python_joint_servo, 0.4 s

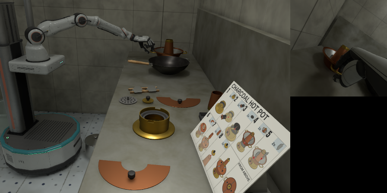R joints -43 68 46 103 -31 -72, 830 584 76, 48 16 -87, 85 16 50, 18, tips 21 47 177, 34 86 178, 9 86 178, -14 57 94, -30 55 85. Torso joints 475. Base. Camera 1096 -1600 593, -12 90 -41, 99 15 4
arm.servo_j([-0.749, 1.179, 0.800, 1.790, -0.535, -1.256])
arm.gripper.move(0.018)
arm.move_thumb(0.021, 0.047, 0.177)
arm.move_index(0.034, 0.086, 0.178)
arm.move_middle(0.009, 0.086, 0.178)
arm.move_ring(-0.014, 0.057, 0.094)
arm.move_little(-0.030, 0.055, 0.085)
torso.move(0.475)
base.move(0.000, 0.000, 0.000)

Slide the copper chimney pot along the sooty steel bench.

arm.servo_j([-0.748, 1.181, 0.798, 1.788, -0.534, -1.253])
arm.gripper.move(0.005)
arm.move_thumb(0.021, 0.054, 0.177)
arm.move_index(0.034, 0.080, 0.178)
arm.move_middle(0.009, 0.081, 0.178)
arm.move_little(-0.030, 0.056, 0.085)
